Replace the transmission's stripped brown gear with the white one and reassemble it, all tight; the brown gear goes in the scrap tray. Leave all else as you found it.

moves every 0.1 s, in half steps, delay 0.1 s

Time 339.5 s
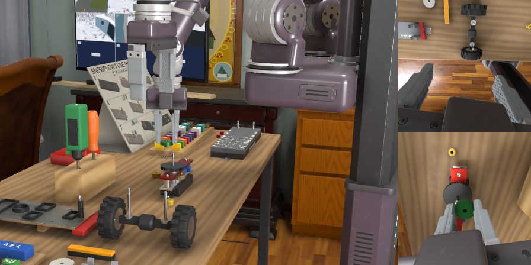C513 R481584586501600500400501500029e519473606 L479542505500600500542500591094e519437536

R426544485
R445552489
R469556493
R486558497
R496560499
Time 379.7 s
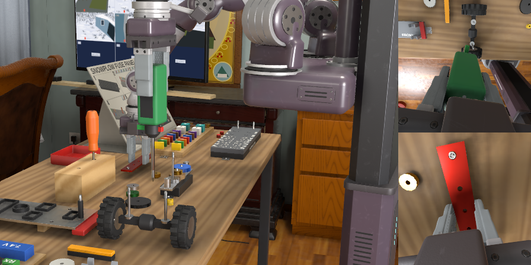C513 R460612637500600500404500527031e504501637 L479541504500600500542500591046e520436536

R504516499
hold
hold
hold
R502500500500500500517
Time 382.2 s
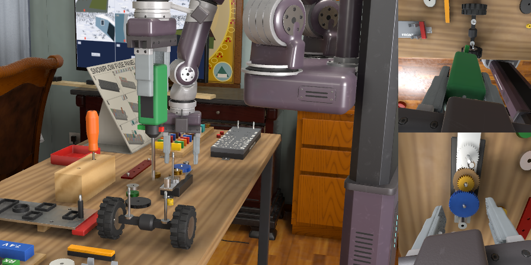C513 R491603605500600501400500501063e518480615 L479541504500600500542500591046e520436536

R504514501
hold
R502498500
hold
R501498502500500500460
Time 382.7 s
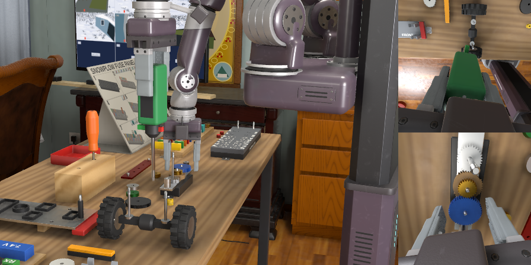C513 R491606605500600500400500501063e516484614 L479541504500600500542500591046e520436536

R501498502500500500460
R502498500500500500460
R502498500500500500490
R502480500500500500490
R502448500500500500490
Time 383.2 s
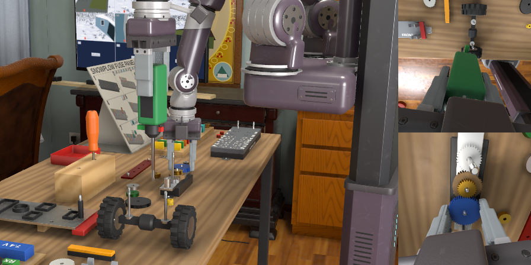C513 R491605605500600500400500501044e517483614 L479541504500600500542500591046e520436536

R508438518
R517450551
R525472578
R528496593
R523520584
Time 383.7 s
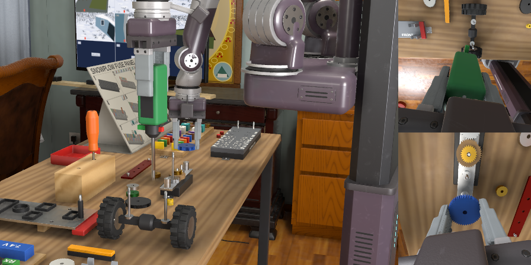C513 R495594616500600500400500501044e520472621 L479541504500600500542500591046e520436536

R519540558
R513552534
R507558516
R503556505
R503550503
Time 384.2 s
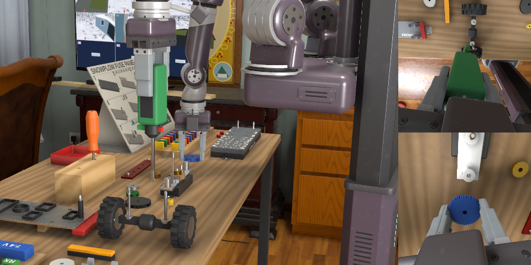C513 R498607627501600500400501501044e516481630 L479541504500600500542500591046e519436535

R503540503
R504532501
R502520500
hold
hold
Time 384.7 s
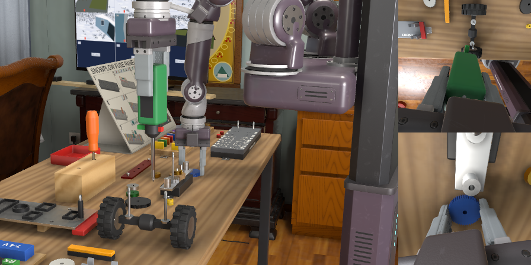C513 R498616628500600500400500501044e513491630 L479541504500600500542500591046e520436536

R504500501500500500516
hold
hold
hold
R502494500
R501472502
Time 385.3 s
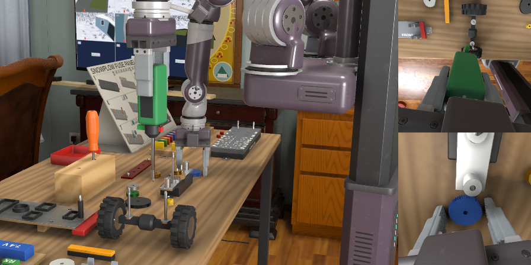C513 R498616628500600500400500501060e513491630 L479541504500600500542500591046e520436536

R501448502
R502424500
R501408496500500500497
R497410477
R490422455500500498493
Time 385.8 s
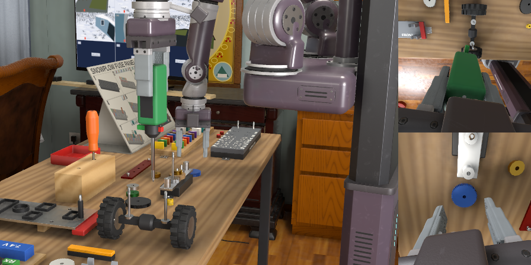C513 R498600627499600500400499501058e518476630 L479541504500600500542500591046e519436535

R483442430
R477462414498498500494
R474474408
R476484408498500500496
R482514426
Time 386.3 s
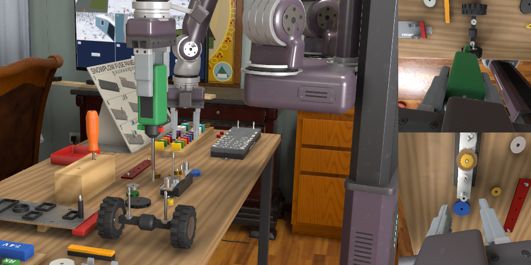C513 R492586608500600500400500500045e523467618 L479541504500600500542500591046e519436535

R488546448
R494570472
R498578491
R500568500
R502550500
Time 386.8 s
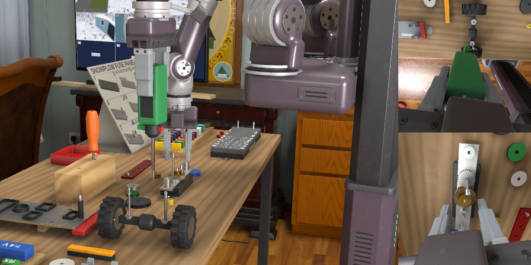C513 R489601596500600500400500501041e517483609 L479541504500600500542500591046e520436536

R504526501
hold
hold
hold
R502498500500500500460
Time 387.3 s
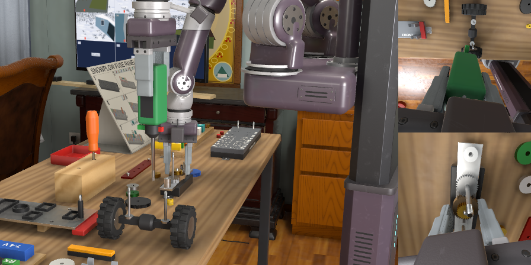C513 R489606596500600500400500501041e517486609 L479541504500600500542500591046e520436536

hold
hold
hold
R501494502
R501466502
R497438503
